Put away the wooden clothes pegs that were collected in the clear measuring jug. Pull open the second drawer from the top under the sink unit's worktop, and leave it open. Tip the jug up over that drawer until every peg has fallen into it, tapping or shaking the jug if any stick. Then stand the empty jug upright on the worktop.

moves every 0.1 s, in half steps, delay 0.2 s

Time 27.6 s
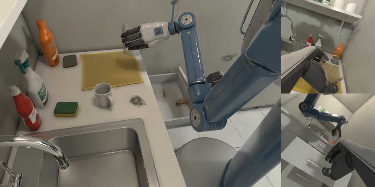C545 R619722484421560485441420489030t521541677i530592678m506592678r482593673l461595656e735619472 L490623483439555557574514566107t521497677i529368678m506369678r482373672l461373655e568649370

L395508465507470502500e468488531
L393512464505470503500e464486532
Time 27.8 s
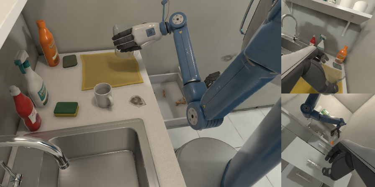C545 R619722484421560485441420489030t521541677i530592678m506592678r482593673l461595656e735619472 L478624479433554552567512574107t521497677i529368678m506369678r482373672l461373655e565648373

L393514466505470503500e460484533
L393514466505472503500e457480536
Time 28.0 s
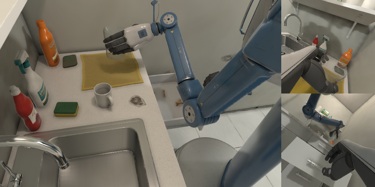C545 R619722484421560485441420489030t521541677i530592678m506592678r482593673l461595656e735619472 L467625476428552546559510580107t521497677i529368678m506369678r482373672l461373655e562647375

L393512466504472501500e448478535
L393514466504472501500e422470524
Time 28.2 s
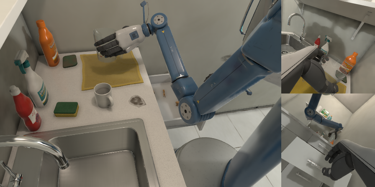C545 R619722484421560485441420489030t521541677i530592678m506592678r482593673l461595656e735619472 L455627472423550539550509586107t521497677i529368678m506369678r482373672l461373655e558646378

L393514466504472501500e417464523
L391514464504472501500e432464531
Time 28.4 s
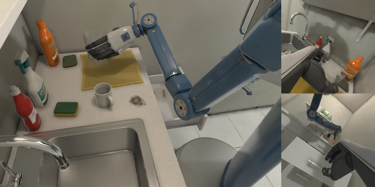C545 R619722484421560485441420489030t521541677i530592678m506592678r482593673l461595656e735619472 L444628468419549533541507591107t521497677i529368678m506369678r482373672l461373655e553644382

L393512466504474501500e443462540
L396512467504474501500e444460544
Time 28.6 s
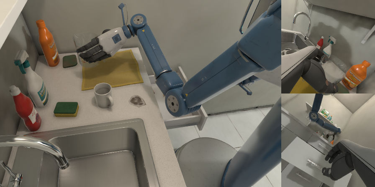C545 R619722484421560485441420489030t521541677i530592678m506592678r482593673l461595656e735619472 L432630465416548525532506595107t521497677i529368678m506369678r482373672l461373655e544640383

L394512468504476501500e443454545
L394514468504478501500t502477500e439448546
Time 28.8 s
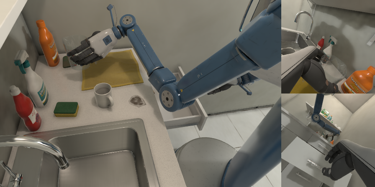C545 R619722484421560485441420489030t521541677i530592678m506592678r482593673l461595656e735619472 L421632461414547518523504597107t521497677i529368678m506369678r482373672l461373655e538636387

L392516468504480499500e436442543
L397520471504484499500e436442538
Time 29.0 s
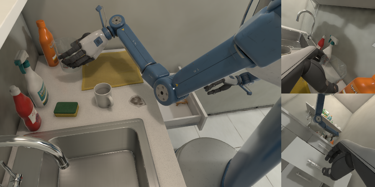C545 R619722484421560485441420489030t521541677i530592678m506592678r482593673l461595656e735619472 L409633457412546511514503599107t521497677i529368678m506369678r482373672l461373655e532632392

L416530478502492499500
L440538483
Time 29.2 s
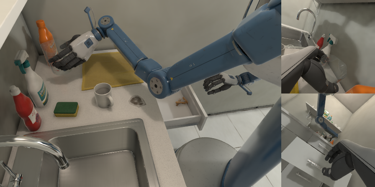C545 R619722484421560485441420489030t521541677i530592678m506592678r482593673l461595656e735619472 L398635454411546505507501600107t522497677i529368678m506369678r482373672l461373655e526626396

L467538489499500498500
L486530494
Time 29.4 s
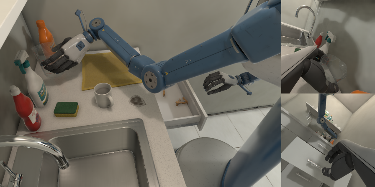C545 R619722484421560485441420489030t521541677i530592678m506592678r482593673l461595656e735619472 L389639452411546503504501600107t522497677i529368678m506369678r482373672l461373655e520621399

L498526499
L499524498
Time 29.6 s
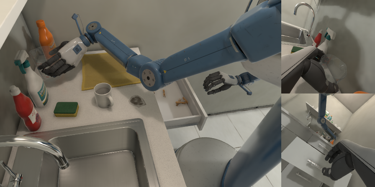C545 R619722484421560485441420489030t521541677i530592678m506592678r482593673l461595656e736619472 L386643451411546503504501600107t522497677i529368678m506369678r482373672l461373655e518619399

L501514498
hold
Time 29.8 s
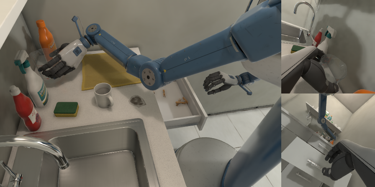C545 R619722484421560485441420489030t521541677i530592678m506592678r482593673l461595656e736619472 L386646451411546503504501600107t522497677i529368678m506369678r482373672l461373655e518619400

Lt499477500i500512501r500502501
hold
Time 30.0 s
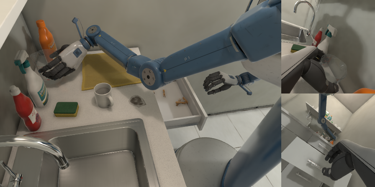C545 R619722484421560485441420489030t521541677i530592678m506592678r482593673l461595656e736619472 L386647451411546503504501600106t523497677i529368678m506369678r482373672l461373655e518618400

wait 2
Lt500489501i500506501m500504500r500501500l500499500
Lt501500500i499500500m500501500r500500499l500499500
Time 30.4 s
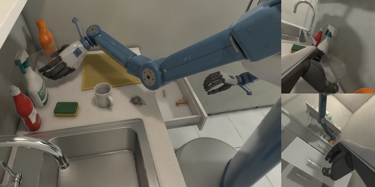C545 R619722484421560485441420489030t521541677i530592678m506592678r482593673l461595656e735619472 L386647451412547503504501600106t522497677i530368678m506369678r482373673l461373655e518619400

L501500496t500501500i500499500m500499500r500499500
hold
Lt500499500i500499500m500499500r500498500l500498499
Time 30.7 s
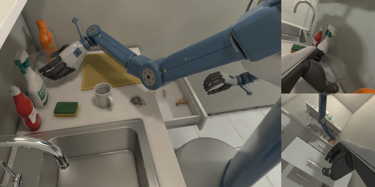C545 R619722484421560485441420489030t521541677i530592678m506592678r482593673l461595656e735619472 L386647451412547503504501600108t523498677i530368678m506369678r482373673l461372655e518619400

Lt499500500i500499500m500498500r500498500l500497499
Lt500504500i500495500m500495500r500495500l499493498
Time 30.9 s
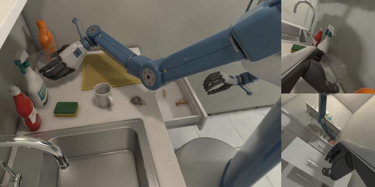C545 R619722484421560485441420489030t521541677i530592678m506592678r482593673l461595656e735619472 L386647451412547503504501600111t523499677i530367678m506368678r482372673l462374655e518619400

L499498498t499510500i500492500m500492500r500488500l499490496
Lt499511500i500496501m500491500r500488500l500489496
